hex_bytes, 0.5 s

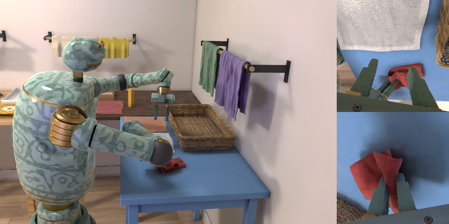R -11 688 1274, 56 82 12, -80 58 -16, 13. L -13 554 1498, -5 94 -34, 99 0 -17, 47. Base. Camera 715, 1 33 94, 100 -4 0

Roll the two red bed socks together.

8238907906CD7F5802EE3800800800800800800925800800800
